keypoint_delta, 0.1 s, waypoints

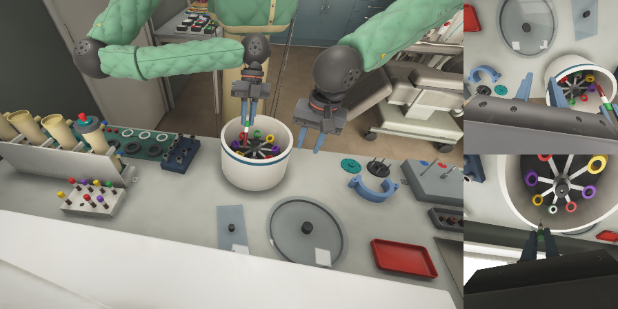R 52 416 550, -8 88 -47, 96 19 20, 15. L 208 394 415, 0 100 0, -90 0 43, 32. Base. Camera 1429, 0 72 70, 100 -1 0

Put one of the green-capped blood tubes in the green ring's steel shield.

R536533509515501500486496495 L501500500 B500499500
